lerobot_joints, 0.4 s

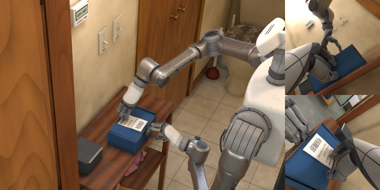R joints 60 44 -72 107 63 -51 -17, 635 -53 97, 27 -12 -95, 5 99 -11, 40, tips 14 23 134, 24 80 136, 6 79 136, -12 79 132. L joints 4 7 -60 86 -93 -64 102, 507 -42 40, 85 3 -53, -53 -2 -85, 18, tips 16 -33 135, 24 -67 135, 7 -67 135, -11 -68 131. Torso joints 785. Base. Camera -70 1306 1426, 33 -71 -62, -88 -46 5
{"right_j1.pos": 60.3, "right_j2.pos": 43.7, "right_j3.pos": -71.6, "right_j4.pos": 106.5, "right_j5.pos": 63.3, "right_j6.pos": -51.1, "right_j7.pos": -17.1, "right_grip.pos": 39, "right_thumb_x.pos": 14.0, "right_thumb_y.pos": 22.8, "right_thumb_z.pos": 134.1, "right_index_x.pos": 24.2, "right_index_y.pos": 79.9, "right_index_z.pos": 135.6, "right_middle_x.pos": 6.1, "right_middle_y.pos": 78.7, "right_middle_z.pos": 135.6, "right_ring_x.pos": -11.6, "right_ring_y.pos": 79.4, "right_ring_z.pos": 131.6, "left_j1.pos": 4.4, "left_j2.pos": 7.2, "left_j3.pos": -60.2, "left_j4.pos": 85.8, "left_j5.pos": -93.0, "left_j6.pos": -63.6, "left_j7.pos": 102.4, "left_grip.pos": 17, "left_thumb_x.pos": 15.7, "left_thumb_y.pos": -33.3, "left_thumb_z.pos": 134.5, "left_index_x.pos": 24.4, "left_index_y.pos": -66.8, "left_index_z.pos": 135.3, "left_middle_x.pos": 6.5, "left_middle_y.pos": -67.3, "left_middle_z.pos": 135.2, "left_ring_x.pos": -11.2, "left_ring_y.pos": -68.1, "left_ring_z.pos": 131.4, "t1.pos": 784.8, "forward.pos": 0.0, "left.pos": 0.0, "turn_left.pos": 0.0}

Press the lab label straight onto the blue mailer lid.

{"right_j1.pos": 56.8, "right_j2.pos": 46.0, "right_j3.pos": -72.2, "right_j4.pos": 115.7, "right_j5.pos": 56.1, "right_j6.pos": -53.6, "right_j7.pos": -10.0, "right_grip.pos": 42, "right_thumb_x.pos": 13.7, "right_thumb_y.pos": 22.9, "right_thumb_z.pos": 134.1, "right_index_x.pos": 26.6, "right_index_y.pos": 84.7, "right_index_z.pos": 136.3, "right_middle_x.pos": 6.1, "right_middle_y.pos": 78.8, "right_middle_z.pos": 135.7, "right_ring_x.pos": -11.6, "right_ring_y.pos": 79.4, "right_ring_z.pos": 131.6, "left_j1.pos": 4.4, "left_j2.pos": 7.2, "left_j3.pos": -60.2, "left_j4.pos": 85.8, "left_j5.pos": -92.8, "left_j6.pos": -63.5, "left_j7.pos": 102.3, "left_grip.pos": 18, "left_thumb_x.pos": 16.0, "left_thumb_y.pos": -33.2, "left_thumb_z.pos": 134.6, "left_index_x.pos": 24.4, "left_index_y.pos": -67.7, "left_index_z.pos": 136.2, "left_middle_x.pos": 6.5, "left_middle_y.pos": -67.1, "left_middle_z.pos": 135.4, "left_ring_x.pos": -11.1, "left_ring_y.pos": -67.8, "left_ring_z.pos": 131.6, "t1.pos": 784.5, "forward.pos": 0.1, "left.pos": -0.1, "turn_left.pos": 0.0}
